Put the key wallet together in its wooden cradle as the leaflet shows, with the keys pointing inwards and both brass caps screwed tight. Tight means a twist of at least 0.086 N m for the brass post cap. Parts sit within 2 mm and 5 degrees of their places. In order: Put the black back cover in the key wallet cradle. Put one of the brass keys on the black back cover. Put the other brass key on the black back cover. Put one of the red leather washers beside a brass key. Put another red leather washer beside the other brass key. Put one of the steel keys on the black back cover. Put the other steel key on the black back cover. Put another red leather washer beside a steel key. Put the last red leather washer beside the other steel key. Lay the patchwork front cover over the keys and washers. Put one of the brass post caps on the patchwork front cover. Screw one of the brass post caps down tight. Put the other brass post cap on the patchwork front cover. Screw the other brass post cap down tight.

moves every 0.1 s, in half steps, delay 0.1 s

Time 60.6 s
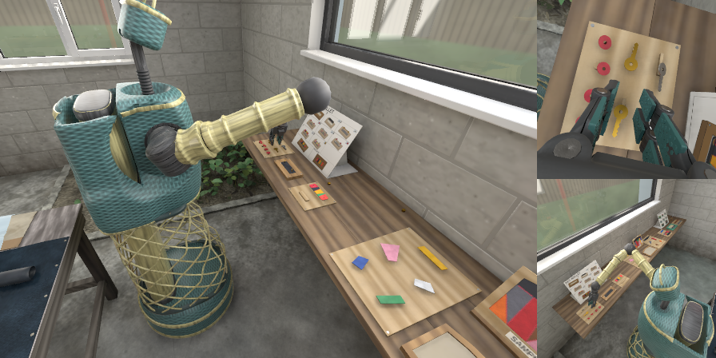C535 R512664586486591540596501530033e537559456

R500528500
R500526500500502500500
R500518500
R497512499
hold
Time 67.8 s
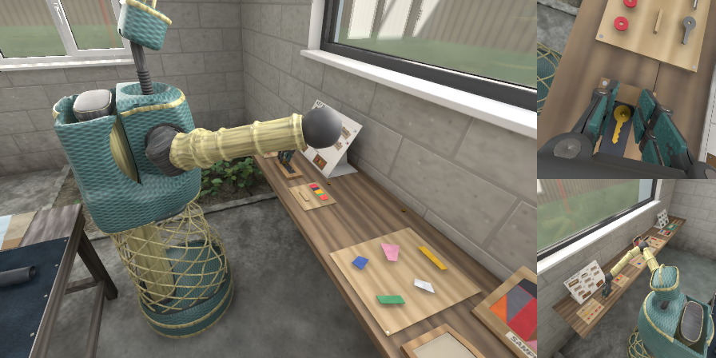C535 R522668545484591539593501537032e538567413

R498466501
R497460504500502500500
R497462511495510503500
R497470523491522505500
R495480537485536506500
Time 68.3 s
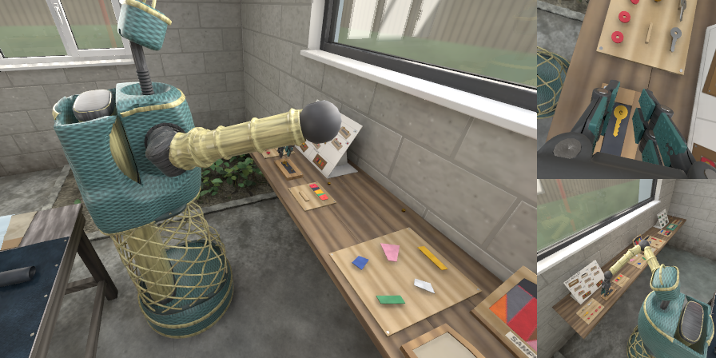C535 R522659547485591538596503529032e536561415

R494488547480550509500
R491494558475562509500e480422616
R491500562474572507500e469418634
R489502563475576505500e461422636
R490502560479576503500e453430634
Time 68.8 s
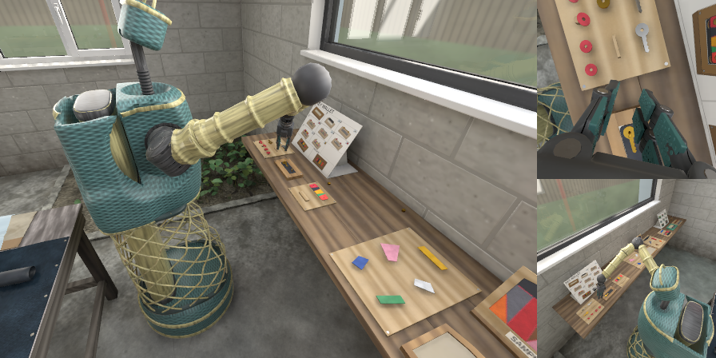C535 R520657561495597524596511475032e532545438

R490502556481578499500
R489502554482578496500
R487500555483578494500
R484500554485578490500
R484498553488578486500
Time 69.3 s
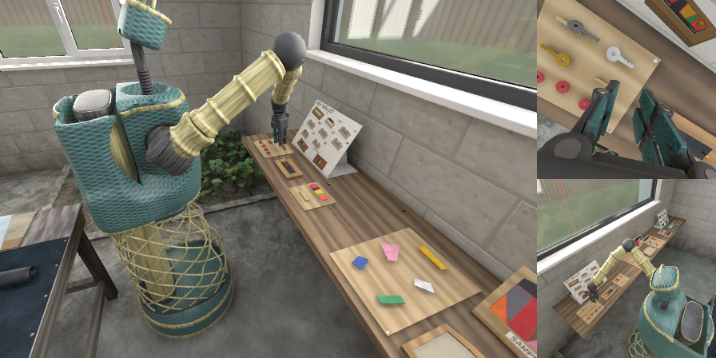C535 R518658576508600504554500416032e517529474

R481498552491578484500
R480496550494578481500e401474614
R477496549495576478500e396482613
R475496550495576475500e421502597
R475498550499574473500e465528572
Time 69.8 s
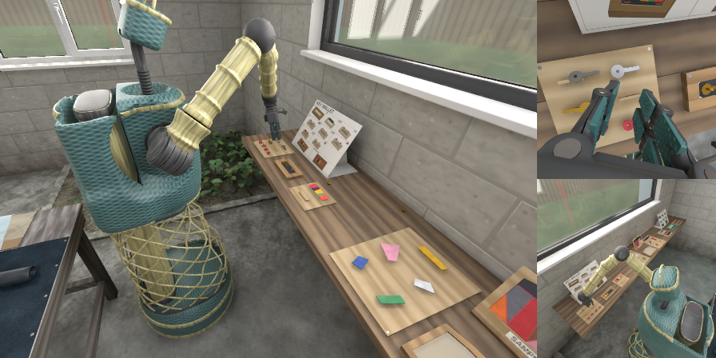C535 R512657592522596483474489404032e488523511

R479504544500566475500e499544551
R480508538502554478500e509548541
R484514529501538481500e500538537
R487520518501526486500e499530528
R493518508e511524512
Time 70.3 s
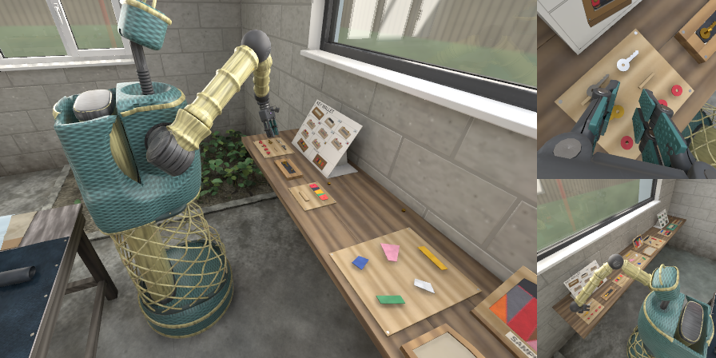C535 R507660601530591471433499426032e488534523

R501512502502504499500e520518498
Re513510495
hold
hold
hold
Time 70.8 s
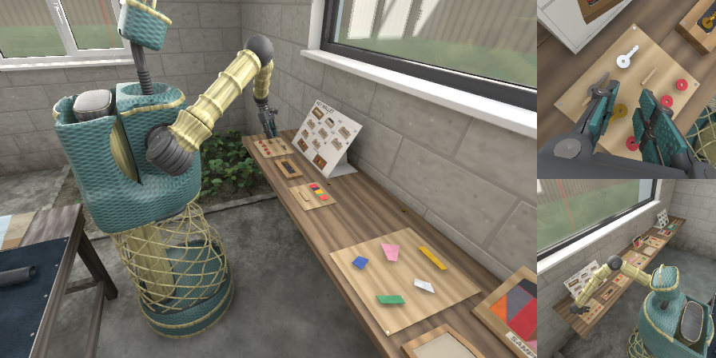C535 R507661601530591471432500427032e491536523

hold
hold
R500506500
R500512500
R502520499
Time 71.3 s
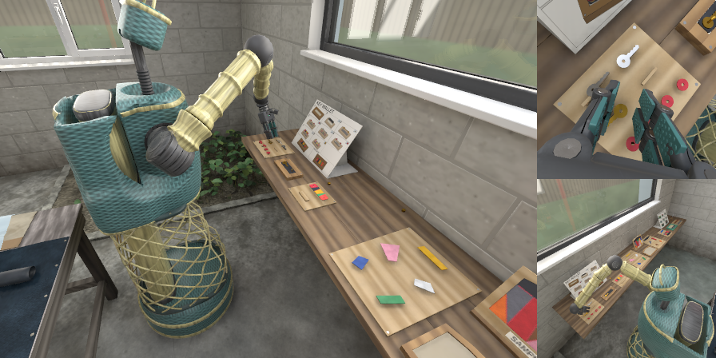C535 R507663601530591471432499427032e491537523

R502526499
R500530500
R498528501
R498520501
R500510500
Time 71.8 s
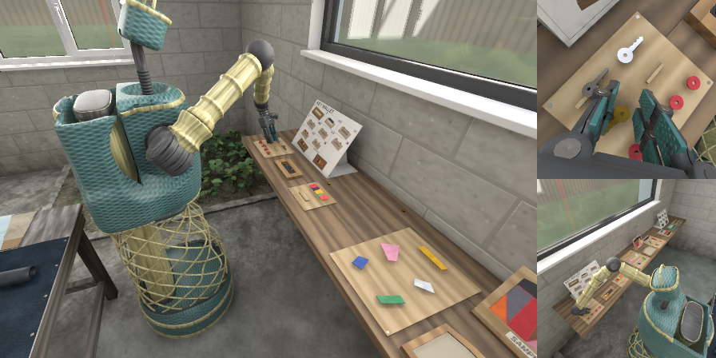C535 R507669601530591471432499427032e492540525

R500504500
hold
R500500500500500500487
hold
hold
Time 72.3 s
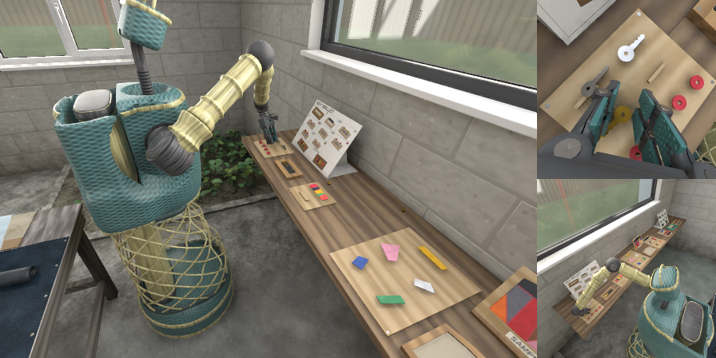C535 R507670601530591471432499427024e492541526

hold
hold
R499500498500500500494
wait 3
R500490500
R500478500
R500466500
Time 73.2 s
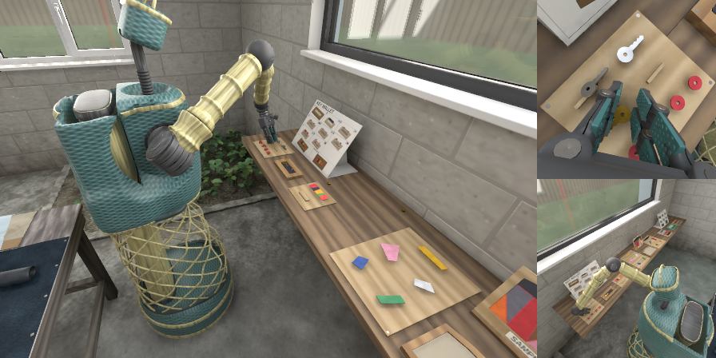C535 R507668601530591471432499427024e491540525

R501458497
R505456484
R509460467
R518468446500498500500
R525478426
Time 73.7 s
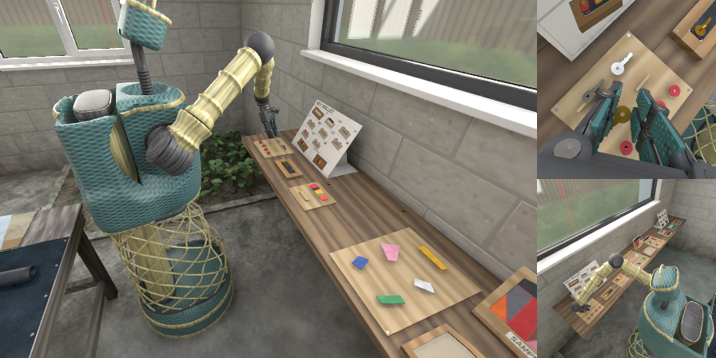C535 R509658594531591472432500426024e492531516

R532490409
R533498399498498501500
R536498395
R536498395500498500500
R536498395500498500500
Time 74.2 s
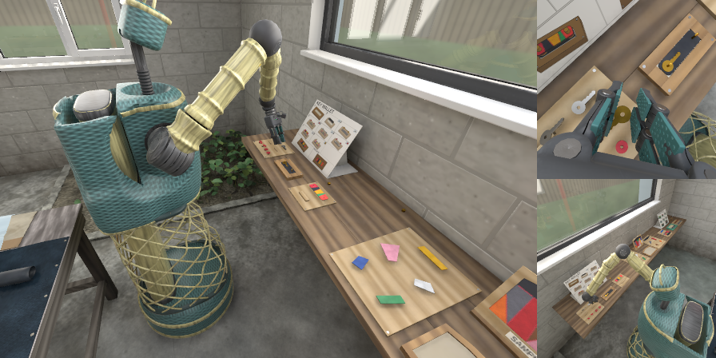C535 R518656567531591473434500425024e499521496

R535500394497498499500
R535500394497498499500
R534498396498496501500
R536498395
R534500396499498498500
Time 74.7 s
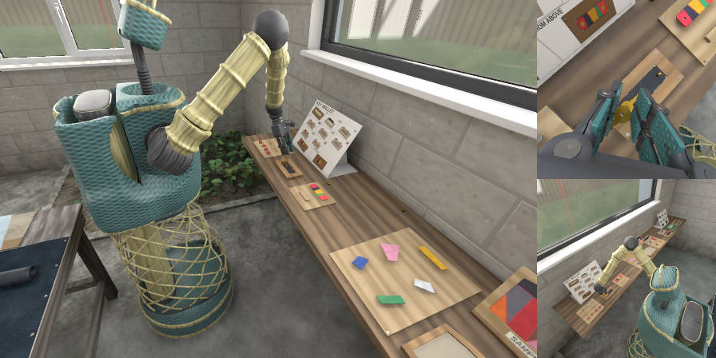C535 R528657538531591473436499423024e503514474

R531500407499498498500
R524502425
R520508445
R513512465
R505508484
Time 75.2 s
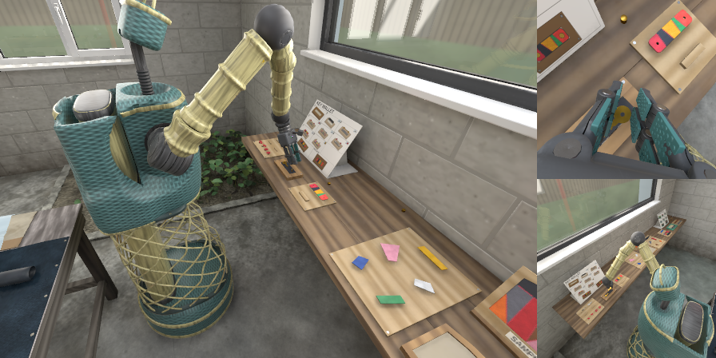C535 R534658519532591474437500422024e505512460

R500504496
hold
R500500500500498500500
hold
hold
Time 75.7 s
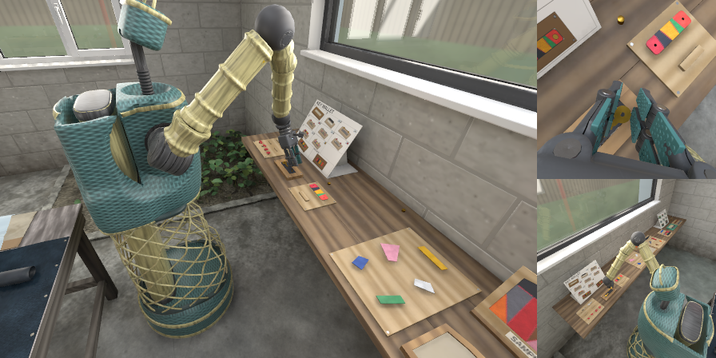C535 R534659518532591474438500422024e505512460

R499512503
R497524504
R497528504
R499522503
R500516500
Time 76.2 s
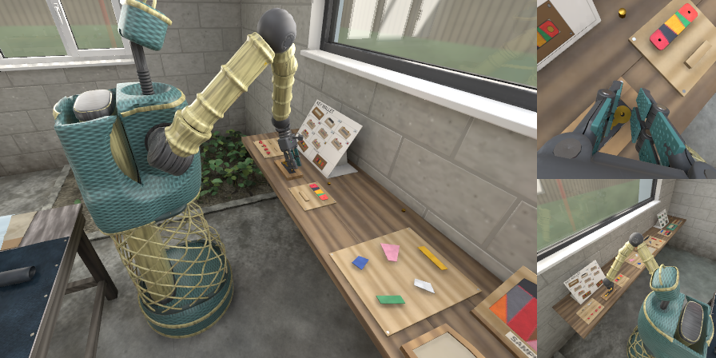C535 R534664519532591473437499422024e507515464

R500512500
R498510501
R498506501
R498504501
R500502500
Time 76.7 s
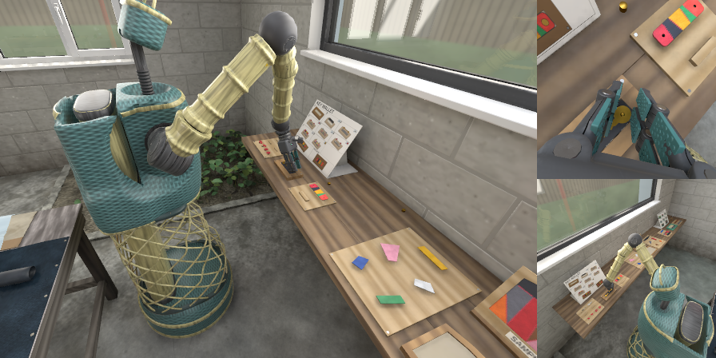C535 R534667519532591474438500422024e508516465

hold
R499500498
hold
R500500500
R501502502
hold
